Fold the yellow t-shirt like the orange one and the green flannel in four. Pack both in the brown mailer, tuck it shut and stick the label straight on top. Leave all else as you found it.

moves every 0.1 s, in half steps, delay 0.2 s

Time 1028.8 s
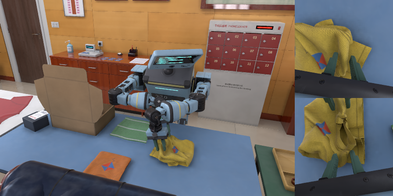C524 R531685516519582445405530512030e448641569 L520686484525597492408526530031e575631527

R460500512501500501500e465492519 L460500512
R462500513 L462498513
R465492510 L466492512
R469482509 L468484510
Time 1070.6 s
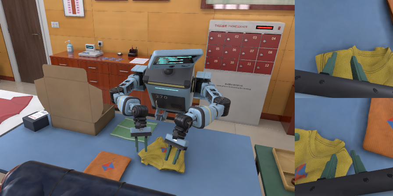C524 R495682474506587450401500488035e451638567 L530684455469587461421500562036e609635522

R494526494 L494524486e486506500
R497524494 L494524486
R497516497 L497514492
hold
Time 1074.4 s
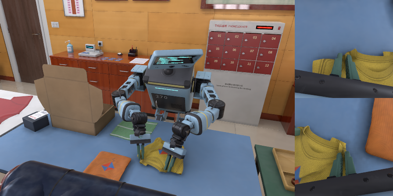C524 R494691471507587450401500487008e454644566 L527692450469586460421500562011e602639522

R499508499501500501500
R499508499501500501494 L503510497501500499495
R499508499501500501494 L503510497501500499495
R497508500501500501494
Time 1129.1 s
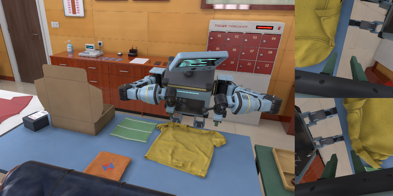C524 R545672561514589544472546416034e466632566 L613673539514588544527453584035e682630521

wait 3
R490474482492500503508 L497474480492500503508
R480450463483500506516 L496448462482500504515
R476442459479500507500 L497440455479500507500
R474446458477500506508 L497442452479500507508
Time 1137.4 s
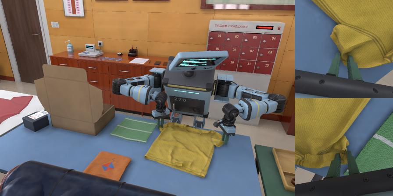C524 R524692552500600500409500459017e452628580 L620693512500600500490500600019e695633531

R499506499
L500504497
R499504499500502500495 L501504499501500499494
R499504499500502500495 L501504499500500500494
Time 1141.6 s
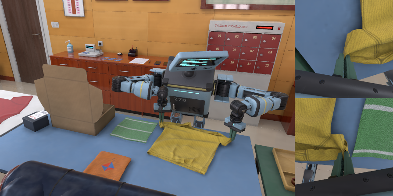C524 R526686561500600501400500496003e452625581 L630687512501600501442500581004e702632539

hold
R500500500 L500500500
R499498501
R493488501
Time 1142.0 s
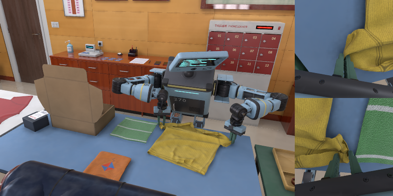C524 R526690560500600501400500497023e452626580 L631691511500600500440500580004e702634539

R487474501500498500506
R492454500500488500500
R500444500500480500500
R501462499500484500500
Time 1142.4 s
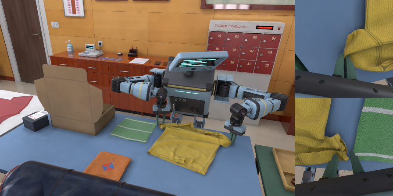C524 R524686560500600501400500495029e451625582 L631691511500600500440500580004e702634539

R501488499
hold
hold
R521480490501488499505
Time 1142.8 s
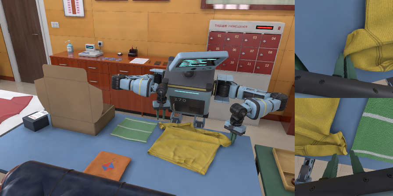C524 R525679560500600501401500486029e451621583 L631691511500600500440500580004e702634539

R544460479506474497510
R554456474508468494500e545472457
R554462474508468494505e544480459
R551468474507468496500e548488457
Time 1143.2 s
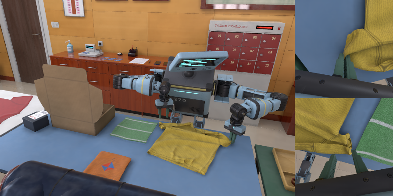C524 R531674557501600503404502474039e455619579 L631691511500600500440500580004e702634539

R554474474507468496504
R554480474507470496500
R556488474508470494500
R558494476506468494500
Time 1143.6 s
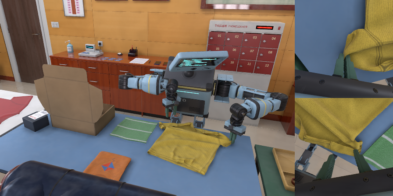C524 R543667551503599510413507451048e465615569 L631691511500600500440500580004e702634539

R558500476504468493500
R559504477504470493500
R562506477501470493500e559510469
R565510480501468493500e562508471
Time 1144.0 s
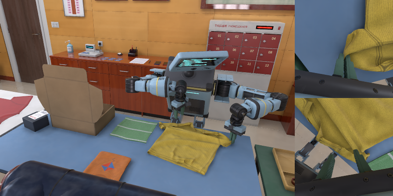C524 R557666545505599516430515430048e480618559 L631691511500600500440500580004e702634539

R566514481501468493500e563514473
R566520481501470493500e563518476
R562522483503472494500
R538514490501482496500
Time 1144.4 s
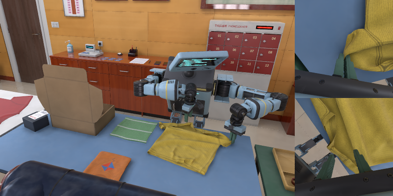C524 R572669540506598519450519416048e495621552 L631691511500600500440500580004e702634539

hold
R500500500
hold
hold
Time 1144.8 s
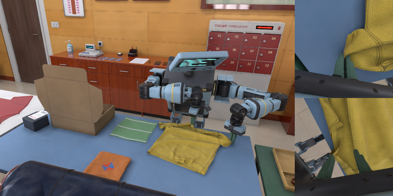C524 R577671539506598520457521412048e500623551 L631691511500600500440500580004e702634539

R514512494497502497497
R528526489496502493495
R532534487494502492500
R530532487494502492497
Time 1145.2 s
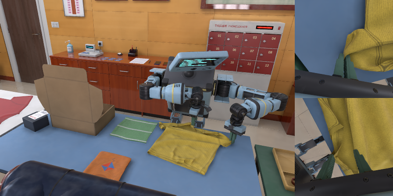C524 R579673538508598519456520412044e500624551 L631691511500600500440500580004e702634539

R528532489494502492500
R528534489494502492500
R527536490
R525536491e520510497
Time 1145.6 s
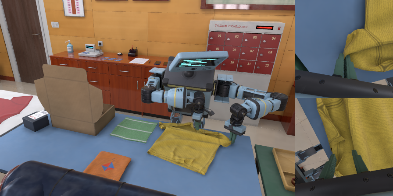C524 R585680535514598515457519412040e503629549 L631691511500600500440500580004e702634539

R524536493499500499500e520512497
R521532493
R513522496
hold
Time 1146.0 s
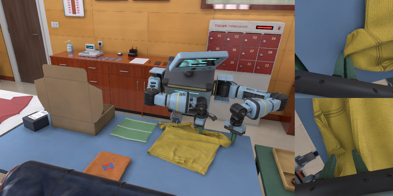C524 R591688534516598513457519412040e507632549 L631691511500600500440500580004e702634539

hold
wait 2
R500502500
R500502500500500500490
R500502500500500500490
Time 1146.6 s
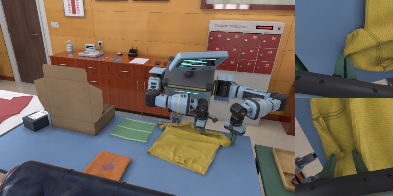C524 R592690533516598513457519412040e509634548 L631691511500600500440500580004e702634539

R500500500500500500490
R500500500500500500494
hold
hold
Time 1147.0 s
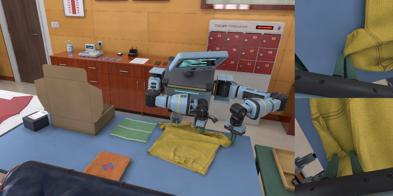C524 R592690533516598513457519412024e509634548 L631691511500600500440500580004e702634539

R500500500500500500490
hold
R500500500500500500497
hold
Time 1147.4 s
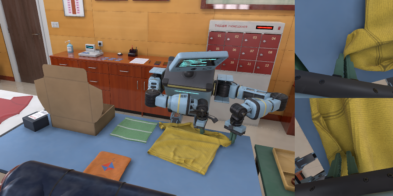C524 R592690533516598513457519412014e509634548 L631691511500600500440500580004e702634539

R500500500500500500494
R500500500500500500494
hold
hold
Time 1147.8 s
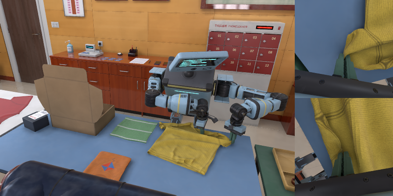C524 R592690533516598513457519412002e509634548 L631691511500600500440500580004e702634539

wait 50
R503484506501502496500
R506468511506502491500
R507468513506502489495
R509474517506502489500
R511484523507502490500
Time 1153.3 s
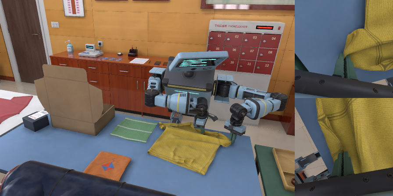C524 R592687534519597515457522413002e508634548 L631691511500600500440500580004e702634539

R513490527508502491500
R514494531508502491500
R516496532508502489500
R516498532508502489500e493510501
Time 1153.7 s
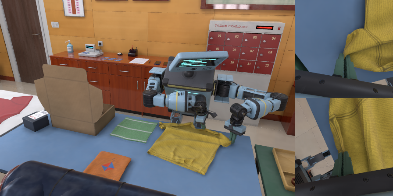C524 R595683539527594519457529415001e505635549 L631691511500600500440500580004e702634539

R514500531508502491500
R513504530508500494500
R511512528508500494500
R513518527507502496500
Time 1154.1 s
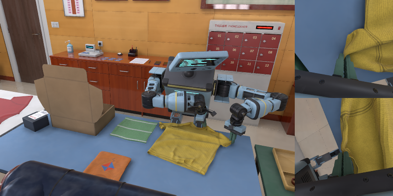C524 R598682546534591524458537417001e504638549 L631691511500600500440500580004e702634539

R511522525507502496500
R510526524507500496500
R509528520506500494500
R506518511504500496500
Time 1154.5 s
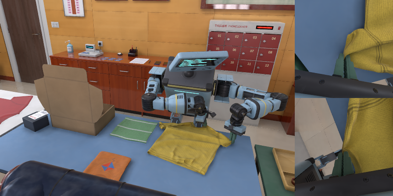C524 R601686552537588529459543420001e504642549 L631691511500600500440500580004e702634539

R501506504
hold
R500500500
hold
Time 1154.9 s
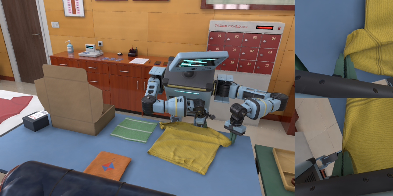C524 R602689555540586531460547421001e504646550 L631691511500600500440500580004e702634539

hold
R500500500500500500520
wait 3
R500502500
R501498507
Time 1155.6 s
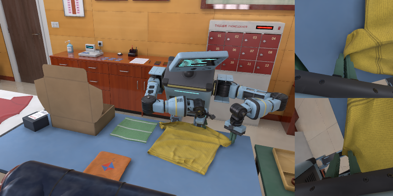C524 R602689555540586531460547421021e504646550 L631691511500600500440500580004e702634539

R504492516
R504476516
R501458510500500500508
R489442497e491464497
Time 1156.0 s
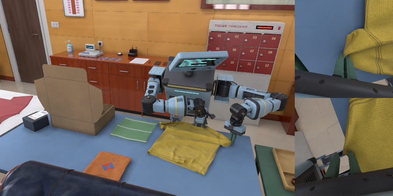C524 R602689556540586531460547421021e504646550 L631691511500600500440500580004e702634539

R476432485e480458500
R479448485
R491478492
hold
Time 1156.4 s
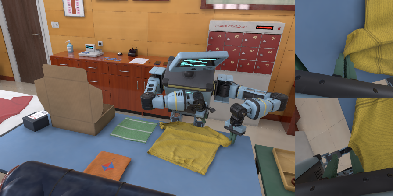C524 R600677556540586531460547421029e502639549 L631691511500600500440500580004e702634539

hold
hold
R479482490499500504504
R462462479497500509508
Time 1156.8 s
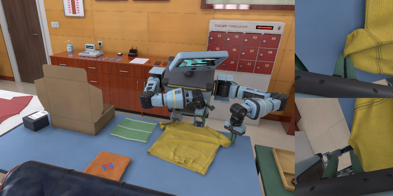C524 R599674555540586531460547421029e502638550 L631691511500600500440500580004e702634539

R453456473496502510500
R455458475496502510504
R453458476496500510500
R455456475496500510504
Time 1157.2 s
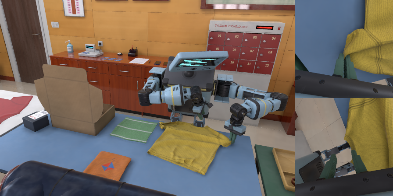C524 R591666551535589529457543421041e497631551 L631691511500600500440500580004e702634539

R455458475497500509500
R455456475497500509504
R455456475497500511500e483458511
R457460478496500510500e487462510
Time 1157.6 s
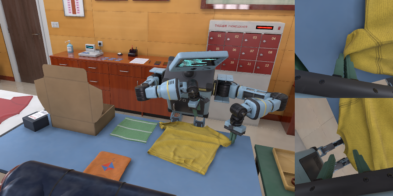C524 R582658546529592527454538420045e494626552 L631691511500600500440500580004e702634539

R474476486497500506500 Le500494500
hold
R499500499
L500502500500500500500
